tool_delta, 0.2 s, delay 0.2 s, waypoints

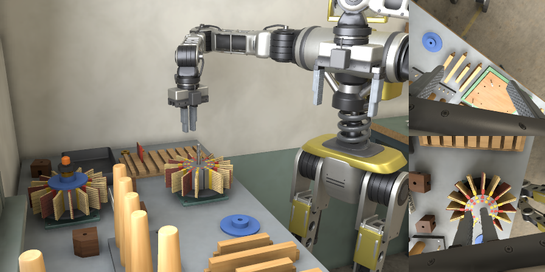R -45 385 1202, 1 100 -1, 82 0 58, 15. L 280 218 832, 0 100 0, 69 0 -73, 110. Base. Camera 585, 0 32 95, 100 0 0

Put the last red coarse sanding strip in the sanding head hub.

R607488521500501512501 L500500500 B500500500
